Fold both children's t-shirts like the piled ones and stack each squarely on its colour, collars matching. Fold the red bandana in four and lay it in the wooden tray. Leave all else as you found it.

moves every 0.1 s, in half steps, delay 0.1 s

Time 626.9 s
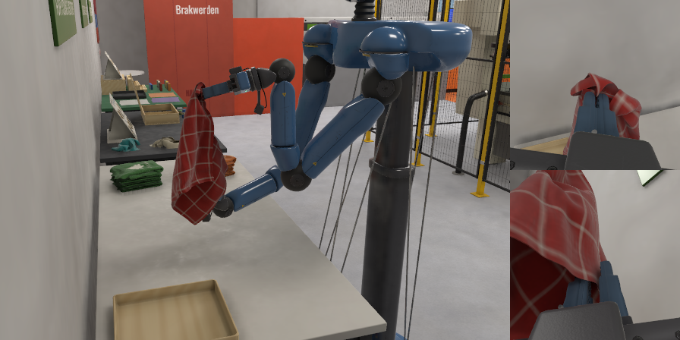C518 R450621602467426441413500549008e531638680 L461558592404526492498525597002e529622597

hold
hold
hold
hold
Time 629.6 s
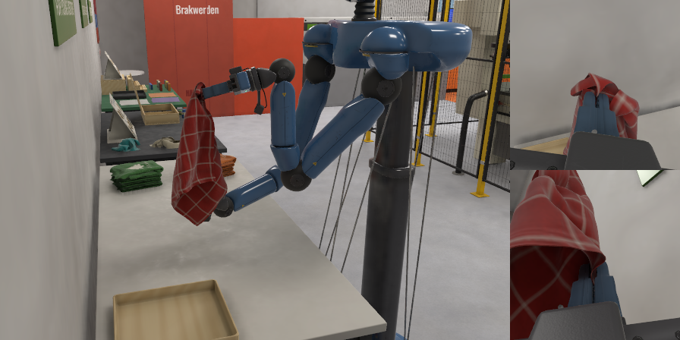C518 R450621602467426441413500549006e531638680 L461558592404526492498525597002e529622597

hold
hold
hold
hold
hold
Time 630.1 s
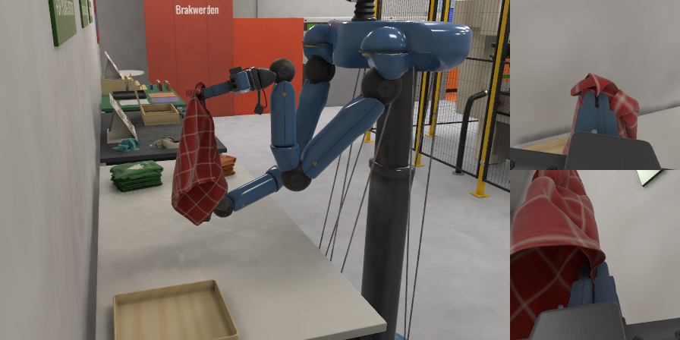C518 R450621602467426441413500549006e531638680 L461558592404526492498525597002e529622597

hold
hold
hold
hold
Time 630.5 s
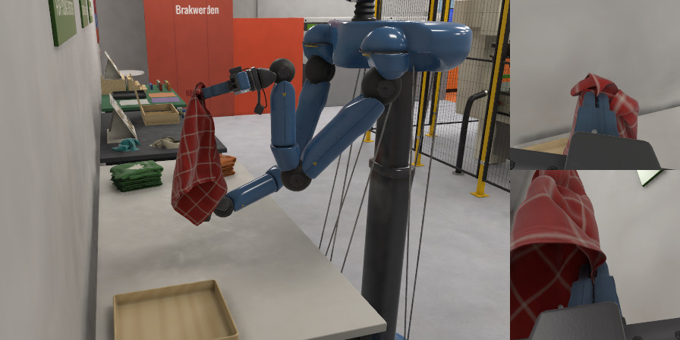C518 R450621602467426441413500549006e531638680 L461558592404526492498525597002e529622597

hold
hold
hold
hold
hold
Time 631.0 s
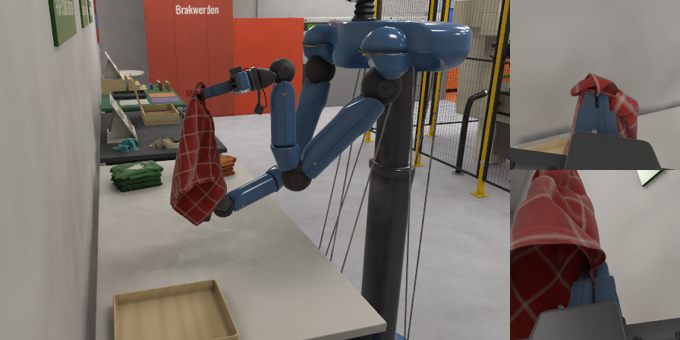C518 R450621602467426441413500549006e531638680 L461558592404526492498525597002e529622597

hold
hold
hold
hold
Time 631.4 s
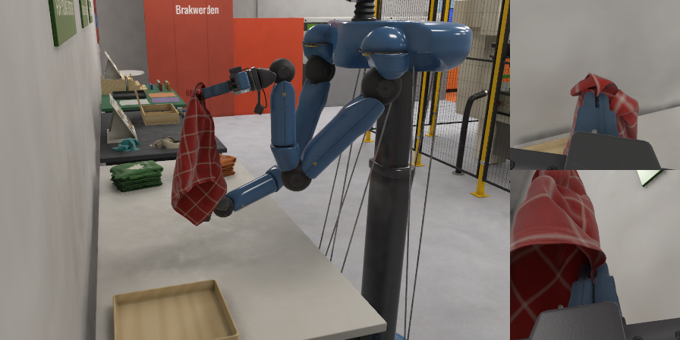C518 R450621602467426441413500549006e531638680 L461558592404526492498525597002e529622597

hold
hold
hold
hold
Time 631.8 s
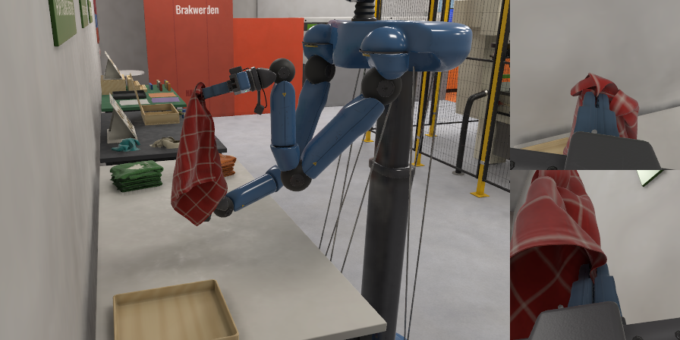C518 R450621602467426441413500549006e531638680 L461558592404526492498525597002e529622597

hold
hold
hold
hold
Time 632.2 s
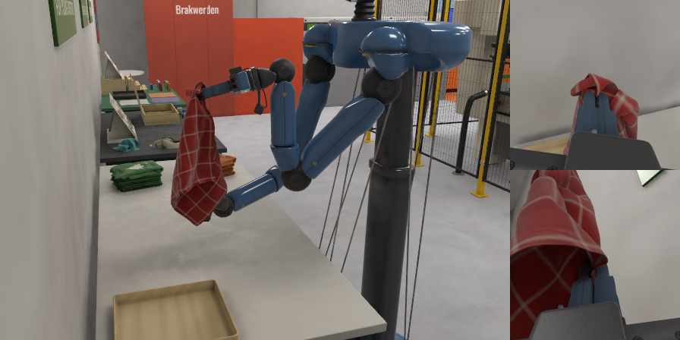C518 R450621602467426441413500549006e531638680 L461558592404526492498525597002e529622597

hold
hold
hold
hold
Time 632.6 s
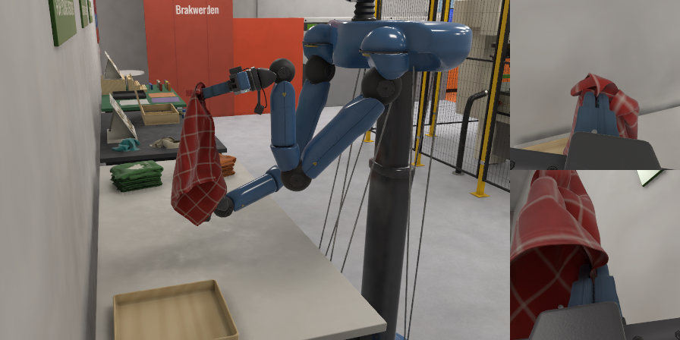C518 R450621602467426441413500549006e531638680 L461558592404526492498525597002e529622597

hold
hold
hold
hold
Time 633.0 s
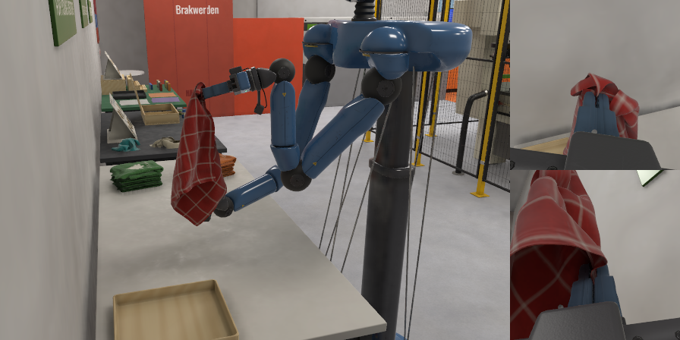C518 R450621602467426441413500549006e531638680 L461558592404526492498525597002e529622597

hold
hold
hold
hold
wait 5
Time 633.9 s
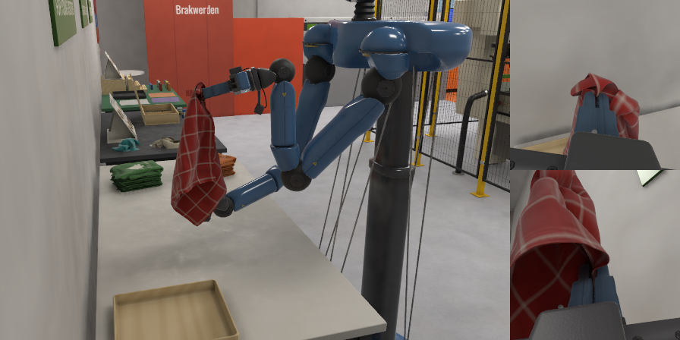C518 R450621602467426441413500549006e531638680 L461558592404526492498525597002e529622597

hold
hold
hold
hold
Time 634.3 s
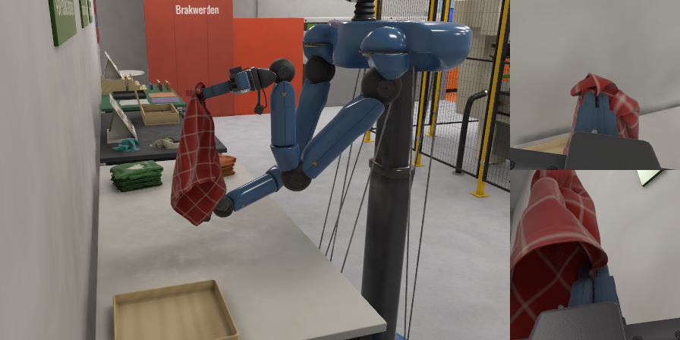C518 R450621602467426441413500549006e531638680 L461558592404526492498525597002e529622597

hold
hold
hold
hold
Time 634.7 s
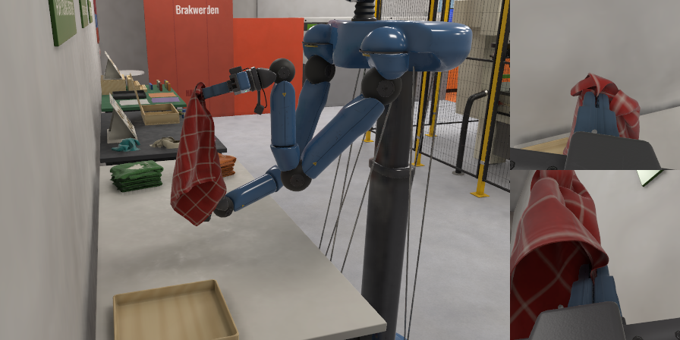C518 R450621602467426441413500549006e531638680 L461558592404526492498525597002e529622597

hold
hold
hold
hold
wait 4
